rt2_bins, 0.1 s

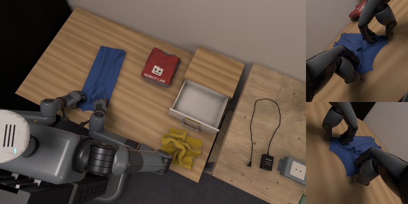R 326 -40 19, 5 0 -100, 91 42 5, 33, tips 17 22 123, 26 71 125, 6 72 125, -15 71 121. L 331 90 20, 4 0 -100, -91 42 -4, 31, tips 17 -23 123, 26 -71 125, 6 -70 124, -15 -71 121. Base. Camera 78 -409 1196, 29 8 -95, 25 -97 0

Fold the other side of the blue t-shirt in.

0 128 128 128 128 128 128 166 128 128 128 128 128 128 128 128 128 128 128 128 128 128 128 128 128 128 174 128 128 128 128 128 128 128 128 128 128 128 128 128 128 128
